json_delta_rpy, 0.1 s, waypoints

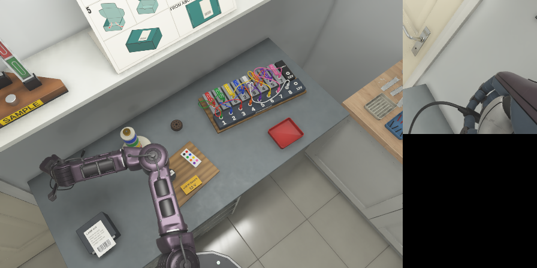R 498 -510 266, 15 -11 -98, 80 -56 19, 0, tips 12 30 89, 16 47 92, 6 38 53, -9 36 47, -18 35 43. Base. Camera -6 -147 1261, -2 -42 -91, -100 9 -2

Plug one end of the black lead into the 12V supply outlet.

{"arm": {"position": {"x": 0.4, "y": 62.1, "z": 44.8}, "rotation": {"roll": -2.3, "pitch": -3.5, "yaw": 5.5}, "thumb": {"thumb_x": 5.9, "thumb_y": 22.4, "thumb_z": -15.3}, "index": {"index_x": 4.9, "index_y": -22.0, "index_z": -18.4}, "middle": {"middle_x": 0.0, "middle_y": 0.0, "middle_z": -0.1}, "ring": {"ring_x": -0.1, "ring_y": 0.2, "ring_z": -0.2}, "little": {"little_x": 0.1, "little_y": 0.5, "little_z": 0.4}}, "base": {"forward": -0.2, "left": -0.2, "turn_left": 0.0}}
